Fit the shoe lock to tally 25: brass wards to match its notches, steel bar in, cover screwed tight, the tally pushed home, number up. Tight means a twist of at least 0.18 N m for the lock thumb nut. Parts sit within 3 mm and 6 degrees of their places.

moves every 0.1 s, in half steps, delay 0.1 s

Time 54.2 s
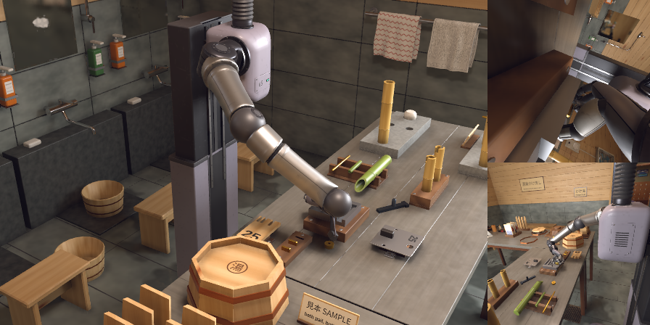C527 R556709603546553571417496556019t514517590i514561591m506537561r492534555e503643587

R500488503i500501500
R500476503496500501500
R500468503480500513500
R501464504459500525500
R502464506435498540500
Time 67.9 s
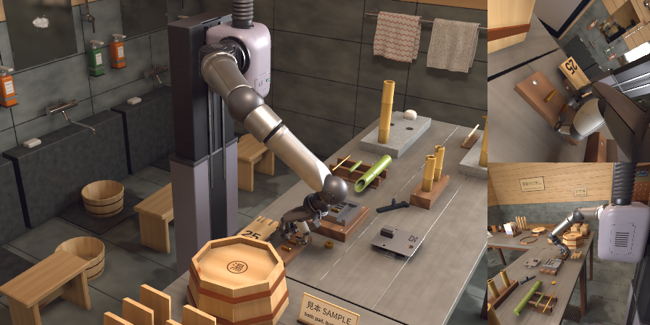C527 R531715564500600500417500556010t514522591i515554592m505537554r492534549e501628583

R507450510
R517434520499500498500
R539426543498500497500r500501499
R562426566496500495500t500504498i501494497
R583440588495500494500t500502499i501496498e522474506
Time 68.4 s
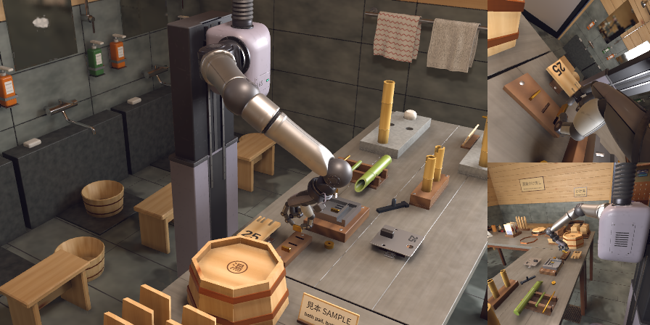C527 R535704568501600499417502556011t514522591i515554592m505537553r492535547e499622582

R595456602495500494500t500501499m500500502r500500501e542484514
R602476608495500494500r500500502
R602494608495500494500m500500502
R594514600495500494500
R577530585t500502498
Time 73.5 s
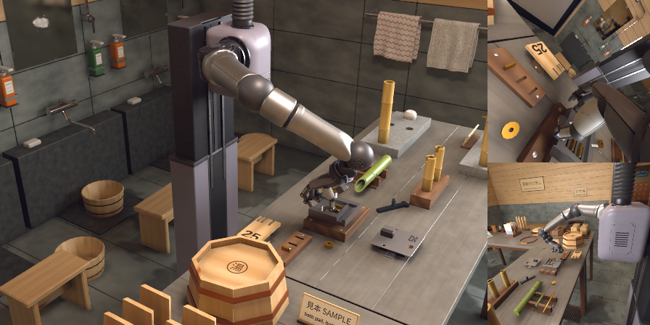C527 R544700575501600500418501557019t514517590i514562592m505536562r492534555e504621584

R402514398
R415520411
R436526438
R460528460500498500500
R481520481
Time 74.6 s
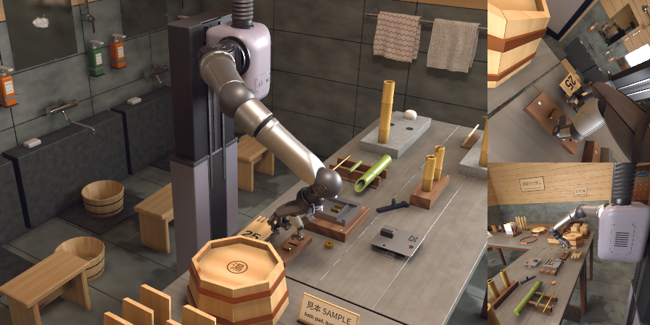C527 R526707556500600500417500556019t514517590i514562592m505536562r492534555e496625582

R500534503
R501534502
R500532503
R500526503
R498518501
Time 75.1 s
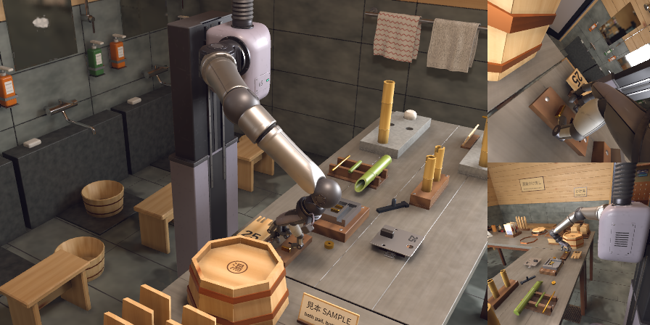C527 R526714556500600500417500556019t514517590i514562592m505536562r492534555e499629583

hold
hold
Rt501504500i500495499
Rt501512500i501488500
Rt500502500i500497499
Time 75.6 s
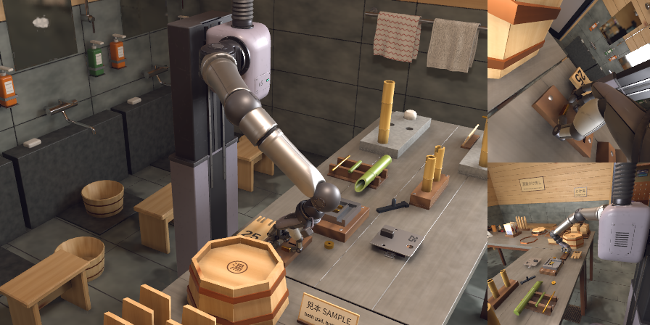C527 R526715556500600500417500556016t514519590i514559592m505536562r492534555e500630583

Rt499500500i500498500
R500498503t500497499i500498499
Rt500501499i501495499m500500499r500500499
Rt501503499i501494498m500500497r500500497
Rt500504500i500496500m500500501r500500501
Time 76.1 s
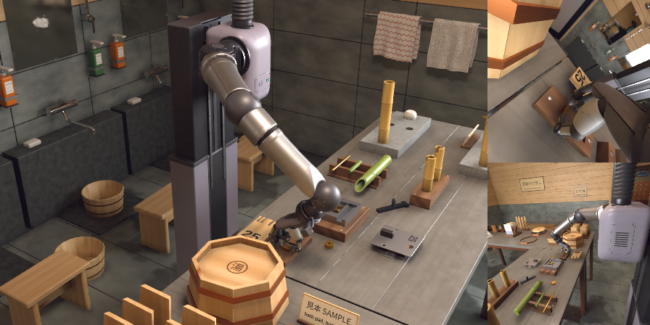C527 R526715556500600500417500556011t514521590i515553591m505536562r492534555e500630583

Rt500501500i500498500m500500501r500500501
Rt500504498i501496498m500500499r499500500
Rt500506497i501494496m500500497r500500497
hold
Rt500505498i501493497m500500497
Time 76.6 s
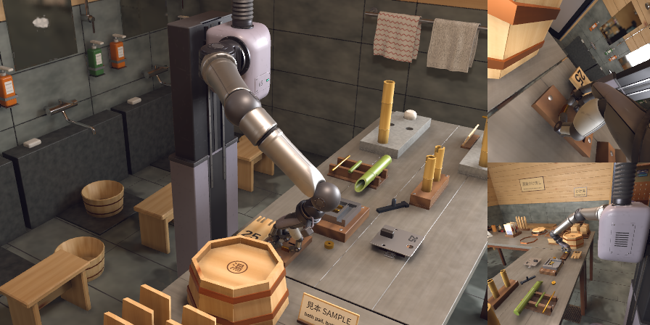C527 R526715556500600500417500556010t514522591i515554592m505536559r492534553e500630583

Rr500500498
Rm500500497r500500498
hold
Rm500500497r500500498
R500492503
R500480503
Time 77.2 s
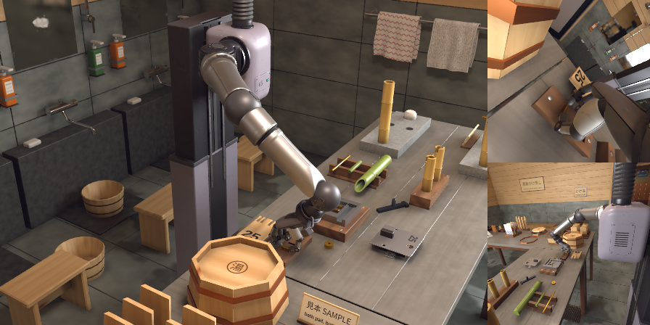C527 R526715556500600500417500556010t514522591i515554592m505536555r492534549e499630583

R505462506m500501498r500501498
R511446514
R527434533497502500500
R549430556
R568436579496500495500m500501500r500501499
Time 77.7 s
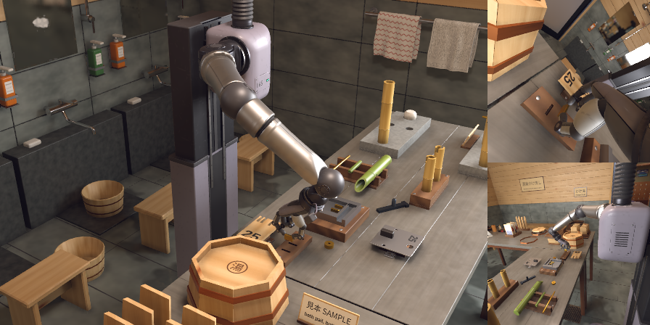C527 R530704561501600499418501557011t514522591i515554592m505537553r492535547e497623582

R584446597496500495500
R593462606495500494500
R596476610495500494500
R599488614495500494500
R599500614496500495500
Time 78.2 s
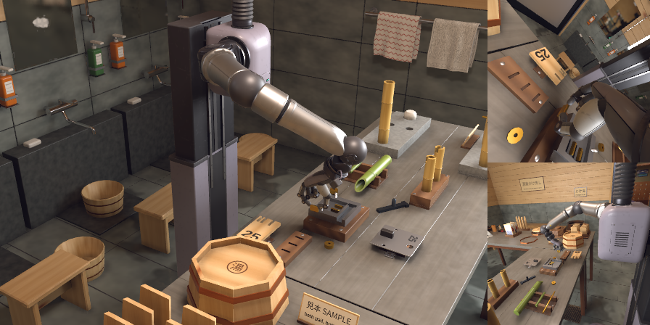C527 R550697582505600495418507556011t514522591i515554592m505538553r492536547e505617585

R593514606496500495500
R582526594
R561534572499500496500
R540536548
R519530526
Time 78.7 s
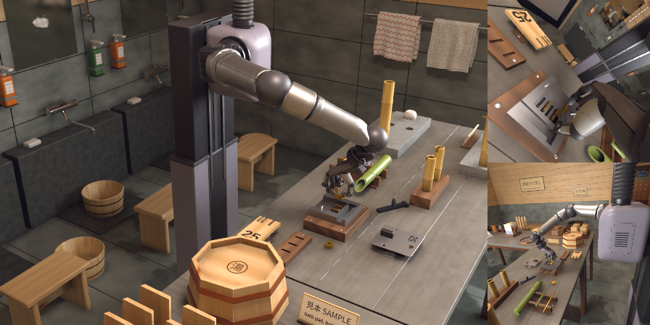C527 R566702600507600494418510556011t514522591i515554592m505538553r492536547e520621592

R508518511
hold
hold
hold
R498504501497500500500
R497508500
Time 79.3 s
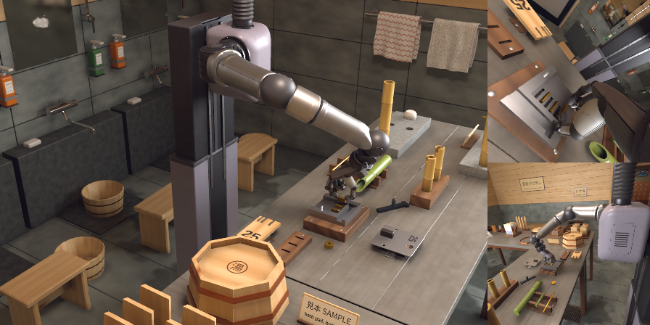C527 R567705601508599493418510556011t514522591i515554592m505538553r492536547e521623593

R497512500
R498510501
R500508503
R498506504
hold
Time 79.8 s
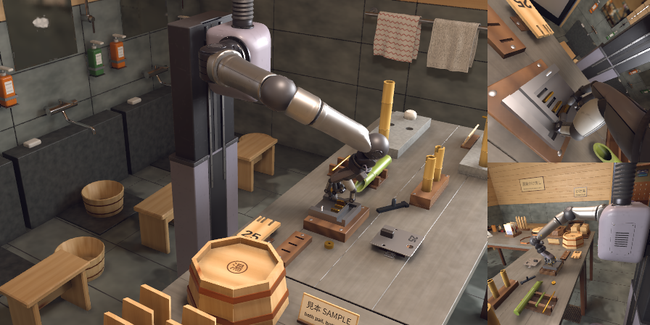C527 R567707601508599493418511556011t514522591i515554592m505538553r492536547e522624593

R497502502
R498502501502500506500
R501502502506500511500
R503504500508500514500
R504502502510500513500
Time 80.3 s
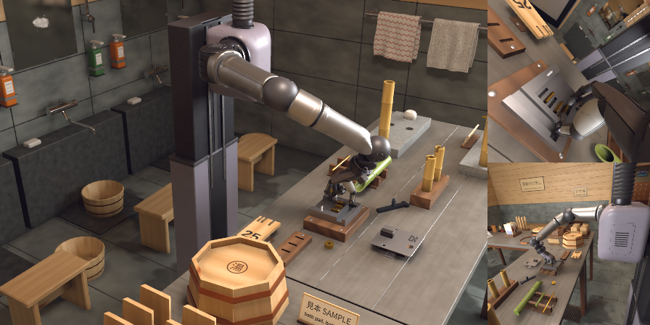C527 R567708600504600495417507556011t514522591i515554592m505538553r492536547e523625594

hold
R501500502504500505500t499505497
hold
hold
hold
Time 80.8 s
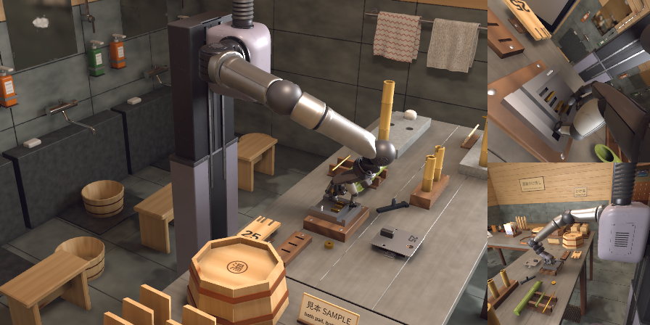C527 R567708600499600499417500556011t514522591i514554592m505538553r492536547e526628596

Rt499503498i501495498
Rt500501499i501498499
Rt500499500i500501500
Rt500497500i500502500
Rt499496501i499504500
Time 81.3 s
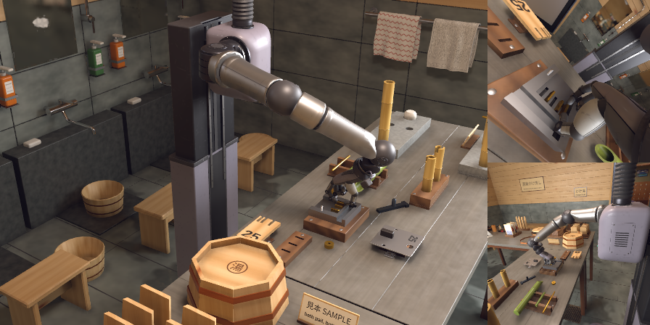C527 R567708600499600499417500556012t514522590i515555592m505538553r492536547e526628596

Rt499495501i499504500
hold
Rt500496501
Ri500501500
Rt500497501
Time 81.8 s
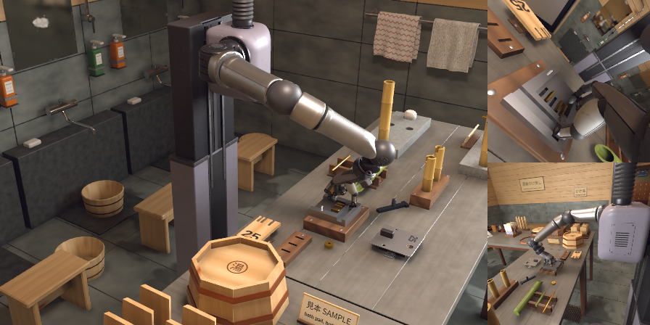C527 R567708601499600498417500556018t513518590i514559592m505538553r492536547e526628596

hold
hold
R500482503
R500462503
R500450503t501501500i500501500m500499502r500499502
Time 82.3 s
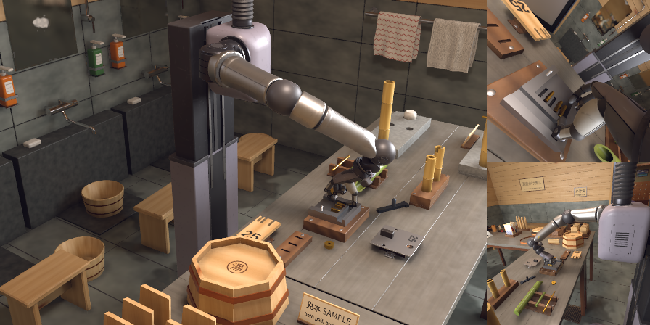C527 R567707600499600498417500556020t513516591i514560592m505538553r492536547e526628596

R500450503t501502499m500499505r500499504
R500466503r500500505
Rt500502499i500500499m500500505r500499505
R500494503t500501500m500500505r500499505
hold
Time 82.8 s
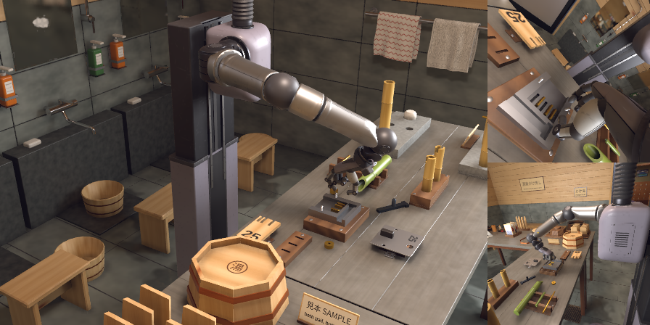C527 R567700601499600498417500556018t514518590i514561592m505537559r492534552e524623595

hold
Rt500500501i500501502m500500502r500500501
Rt500496507i500507509m499500511
Rt500485513i501517513m499507527
Rt499476512i504524511m499531540
Rt499476506i504519505m501551532
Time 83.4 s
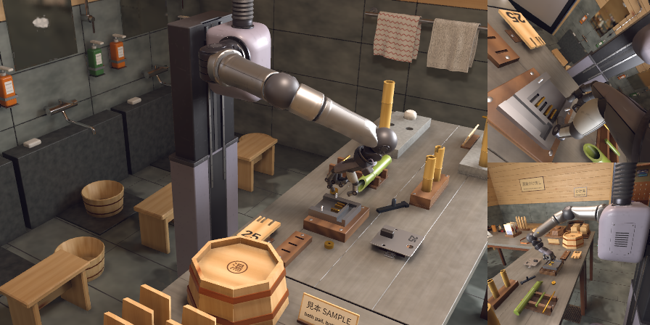C527 R567700600499600498417500556033t514510601i514573603m504539580r492534555e524623595

Ri504511500m501540517
Ri503504499m501526502
Rm500511499
hold
Ri501499500m500501500
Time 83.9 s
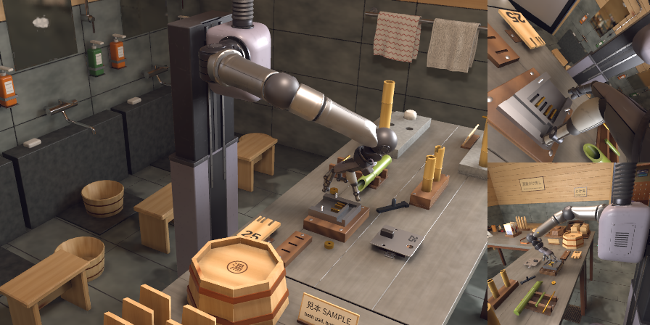C527 R567700601499600498417500556080t513490603i519589604m505588605r492534555e524623595

R508492504500490500500t500502501m500498501
R522484509500476500500t500507502i500496501m500495500r500500499
R542478516500448500500t500504501r500500501
R559480523499418498500i500495501m500499500r499500500
R570486528500394500500t500506501i500493501m500497500r500500498
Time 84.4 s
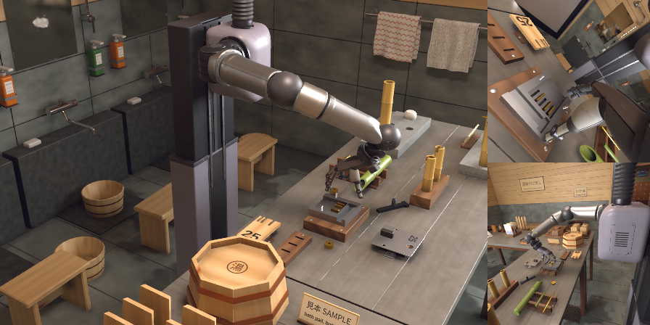C527 R572697602500600499408500540077t513495605i520585605m505585605r492534555e530622600

R571492529500382500500t499501500i500499500m500499500r501500500
R569496526500378500500t500505501i500499500m500496500r500500499
R565498524500374500500t500501499i500498499m500496500r500500501
R562500524500374500500t500502500m500495500
R562502524500374500500t500502499i500496500m500495500r500500501
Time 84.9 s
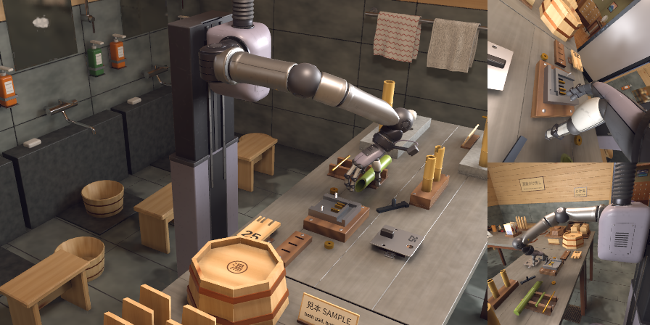C527 R587696607501600499411500454068t513499605i520580605m505581605r492534555e541620613

R562504524500374500500t500503500i500495500m500495500
R565508524500374500500t500504499i500494500m500495500
R566514526500376500500t500504500m500495500
R569524526498382501500t500504500i500495500m500494500
R558530522498404501500t500511500i500488500m500488500
